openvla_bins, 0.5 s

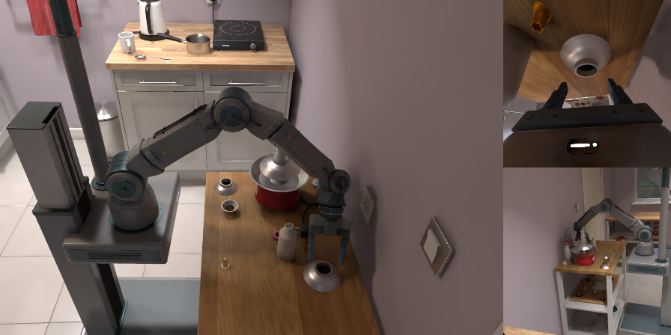R 212 261 1123, -10 99 5, 99 10 -6, 76. Base. Camera 975, 4 -78 -63

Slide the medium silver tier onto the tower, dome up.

128 144 140 127 130 128 177 128 128 128
